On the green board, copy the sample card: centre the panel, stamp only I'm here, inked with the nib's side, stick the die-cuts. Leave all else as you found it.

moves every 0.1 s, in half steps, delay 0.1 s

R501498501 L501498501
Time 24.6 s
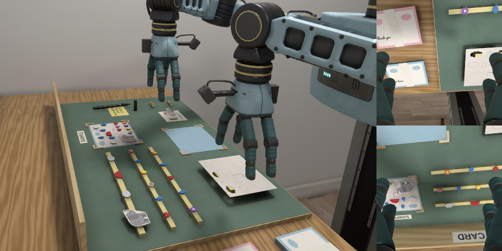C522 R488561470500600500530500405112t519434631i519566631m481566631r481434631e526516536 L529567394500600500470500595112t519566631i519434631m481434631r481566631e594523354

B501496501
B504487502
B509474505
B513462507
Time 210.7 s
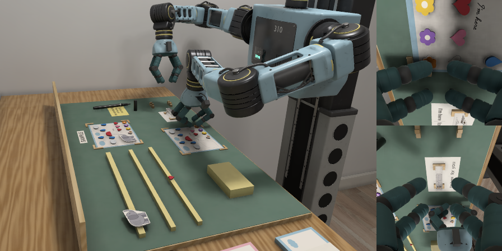C522 R486577555510597476593499538028t519478631i519522631m481522631r481478631e522529632 L509606522496600509408500460013t519515609i519485609m481485609r481515609e534553444

L491458434e514488444
L486458396
L481468366
L479482353499500499500
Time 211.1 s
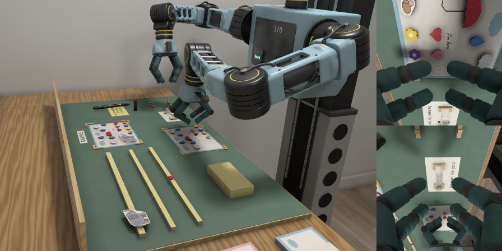C522 R486577555510597476593500538028t519478631i519522631m481522631r481478631e522529632 L507600509496599509408500461014t519515609i519485609m481485609r481515609e536551435

L478492349
L478498349497502497500
L478500349496502499500
L477500346496502499500
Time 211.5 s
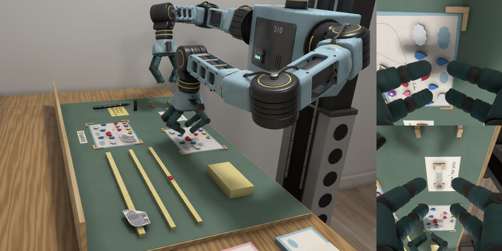C522 R486577555510597476593500538028t519478631i519522631m481522631r481478631e522529632 L503598484496600509408500461014t519515609i519485609m481485609r481515609e546548417

L477500346
L479500348496500499500
L479504351
L478508358
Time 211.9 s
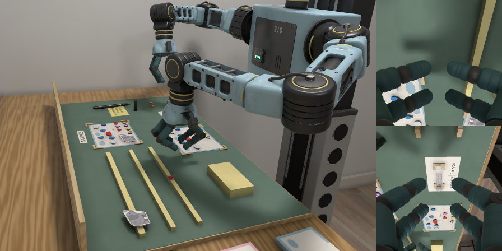C522 R486577555510597476593500538028t519478631i519522631m481522631r481478631e522529632 L499598457497600507408500462014t519515609i519485609m481485609r481515609e558546406

L483514384
L491516420
L497512456
hold
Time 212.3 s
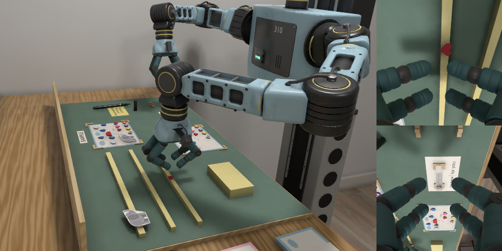C522 R486577555510597476593500538028t519478631i519522631m481522631r481478631e522529632 L496601438498600507408501462014t519515609i519485609m481485609r481515609e565544401

hold
L500500500
hold
hold
hold
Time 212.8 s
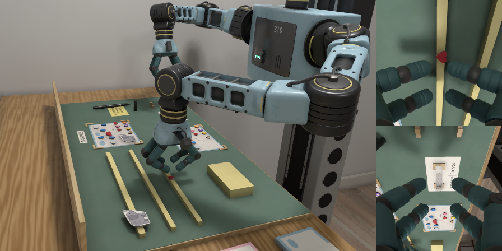C522 R486577555510597476593500538028t519478631i519522631m481522631r481478631e522529632 L495601437497600506408500462014t519515609i519485609m481485609r481515609e566544401

L503498500500502500500
L503504500
L503512500500500500500
L500518500
L500522500500498500500
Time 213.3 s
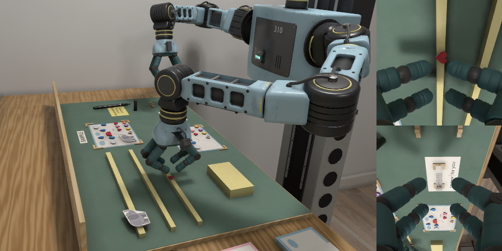C522 R486577555510597476593500538028t519478631i519522631m481522631r481478631e522529632 L495602437498600506407500462014t519515609i519485609m481485609r481515609e566545401

L500518500
hold
hold
hold
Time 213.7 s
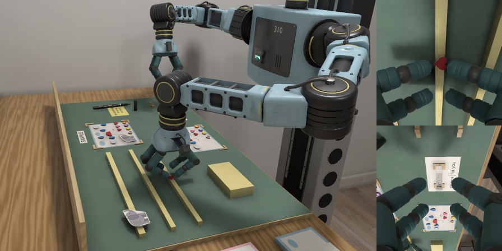C522 R486577555510597476593500538028t519478631i519522631m481522631r481478631e522529632 L495605437498600506408500461014t519515609i519485609m481485609r481515609e566546402

hold
Lt500495500i500505500m500505500r500495500
hold
Lt500495500i500505500m500505500r500495500
Lt500495500i500505500m500505500r500495500
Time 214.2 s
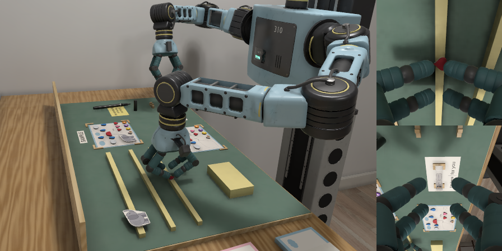C522 R486577555510597476593500538028t519478631i519522631m481522631r481478631e522529632 L495605437498600506408500461007t519511609i519488610m481489609r481511609e566546402

Lt500495500i500505500m500505500r500495500
Lt500500499i500505499m500505500r500495500
L504492504t500498498i500502498m500501499r500499499
L505478513t500497497i500504497m500501498r500499498
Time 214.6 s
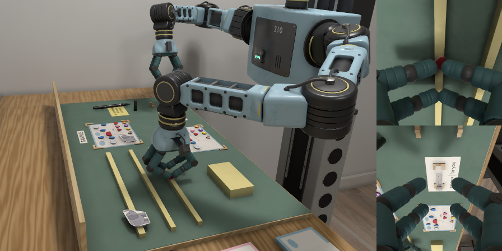C522 R486577555510597476593500538028t519478631i519522631m481522631r481478631e522529632 L495605437498600506408500462003t519510610i519491610m481493610r481507610e566546402

L507466539i500503497
L512462583
L517470621
L519480642
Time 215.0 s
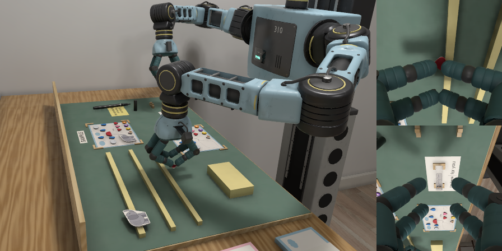C522 R486577555510597476593500538028t519478631i519522631m481522631r481478631e522529632 L496600446497600506408500461003t519509610i519490610m481493608r481507608e564545402

L521492649500498500500
L521496652e429510560
L524498652e428508567
L522498651
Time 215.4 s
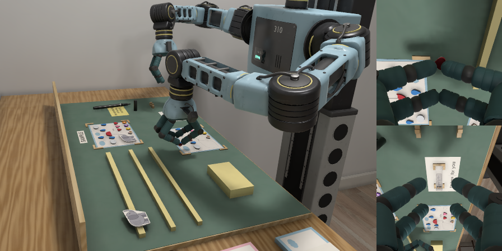C522 R486577555510597476593500538028t519478631i519522631m481522631r481478631e522529632 L499598472497600505408500461003t519509610i519490610m481493608r481507608e553547410

L522500651
L521500652
L521508649
L522522645
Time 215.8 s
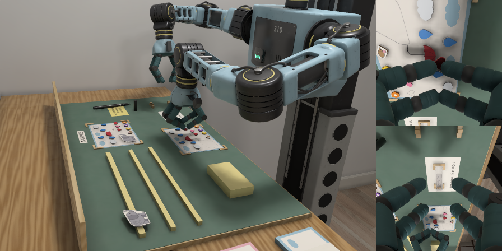C522 R486577555510597476593500538028t519478631i519522631m481522631r481478631e522529632 L503598498497600505408500461003t519509610i519490610m481493608r481507608e540548425

L519534623
L515540589
L510534551
L505522521t500498499i500505496
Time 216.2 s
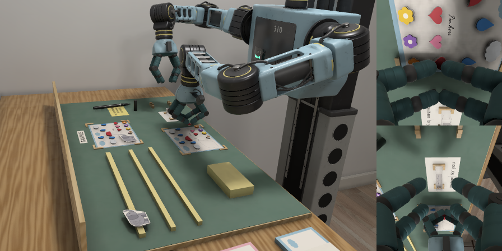C522 R486577555510597476593500538028t519478631i519522631m481522631r481478631e522529632 L505604519498600505408500461003t519509610i519490610m481493608r481507608e533551443

L503508506
hold
hold
L500504500500504500500
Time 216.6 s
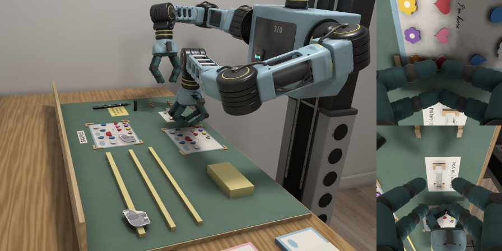C522 R486577555510597476593500538028t519478631i519522631m481522631r481478631e522529632 L506606520497600506408500461003t519510610i519490610m481493608r481507608e533553445

L500508500500510500500
L500510500
L503510500
hold
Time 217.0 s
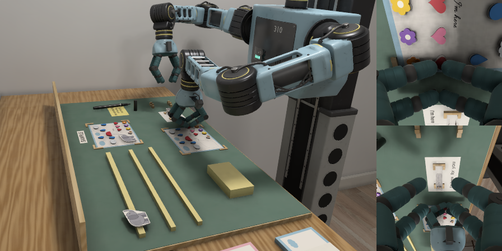C522 R486577555510597476593500538028t519478631i519522631m481522631r481478631e522529632 L505607520498600506407500464003t519510610i519490610m481493608r481507608e533553445

hold
Lt500498500i500503498
L501500499t500499500i500501499
L501496499t500501500i500499500m500499500r500501500
L501490499500500503500t500504500i500497500m500496500r500504500
L494488494499496516500t500506500i500494500m500494500r500506500
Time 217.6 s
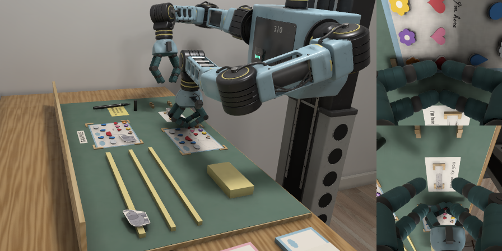C522 R486577555510597476593500538028t519478631i519522631m481522631r481478631e522529632 L505607520498600506406500465005t519511610i519489609m481492608r481508608e533553445

L487490490498490526500i500495500m500494501r500507501
L487500490499490524500m500495501
L493508493
L499510499t500500499
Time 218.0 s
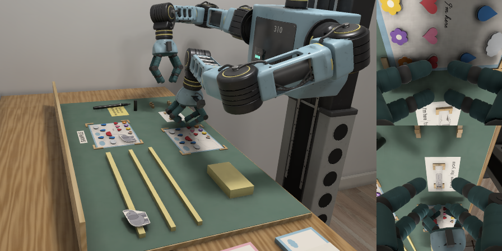C522 R486577555510597476593500538028t519478631i519522631m481522631r481478631e522529632 L503606519486599505409489461015t519516610i519485609m481486609r481514609e533552444

L501506499
L501498499
L501488499
L501470499
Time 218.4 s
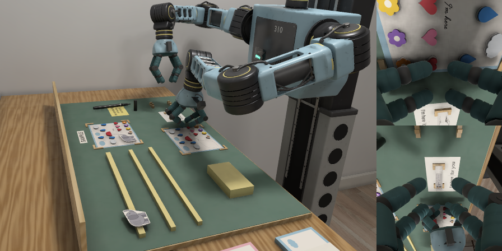C522 R486577555510597476593500538028t519478631i519522631m481522631r481478631e522529632 L503606519485599505409488460014t519515609i519485609m481485609r481514609e533552443

L501454493500504500500
L498446468494522500500
L493450432490546499500
L486466393486572498500
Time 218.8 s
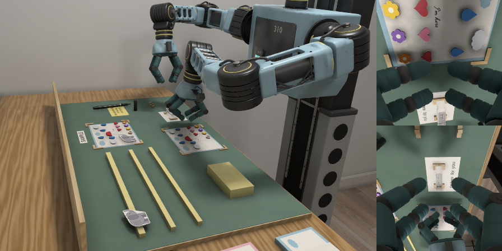C522 R486577555510597476593500538028t519478631i519522631m481522631r481478631e522529632 L502599516485599504406487467015t519515609i519485609m481485609r481514609e533549442

L482484365484590496500
L482496351483600495500
L482498345483604495500
L482498345483606495500
